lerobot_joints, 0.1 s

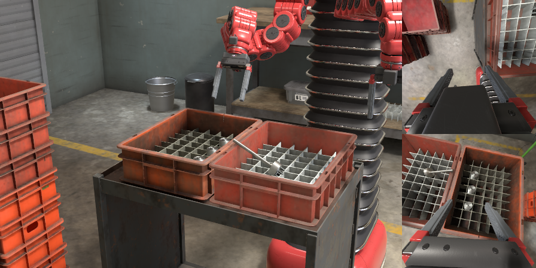R joints 0 11 30 32 -114 34 28, 644 -181 1012, 59 7 -81, 12 -99 0, 80. L joints -37 33 33 2 -10 -35 -32, 646 300 1017, 0 0 -100, 0 -100 0, 80. Torso joints 718. Camera 2068 532 1493, -81 -46 -36, -49 87 -2
{"right_j1.pos": 0.4, "right_j2.pos": 10.9, "right_j3.pos": 29.6, "right_j4.pos": 31.9, "right_j5.pos": -113.6, "right_j6.pos": 34.3, "right_j7.pos": 27.8, "right_grip.pos": 100, "left_j1.pos": -36.7, "left_j2.pos": 33.5, "left_j3.pos": 33.2, "left_j4.pos": 2.4, "left_j5.pos": -9.8, "left_j6.pos": -34.6, "left_j7.pos": -31.7, "left_grip.pos": 100, "t1.pos": 718.0}

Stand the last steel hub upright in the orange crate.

{"right_j1.pos": 0.3, "right_j2.pos": 10.9, "right_j3.pos": 29.6, "right_j4.pos": 32.0, "right_j5.pos": -113.6, "right_j6.pos": 34.3, "right_j7.pos": 28.0, "right_grip.pos": 100, "left_j1.pos": -36.8, "left_j2.pos": 33.5, "left_j3.pos": 33.2, "left_j4.pos": 2.5, "left_j5.pos": -9.8, "left_j6.pos": -34.6, "left_j7.pos": -31.7, "left_grip.pos": 100, "t1.pos": 717.9}
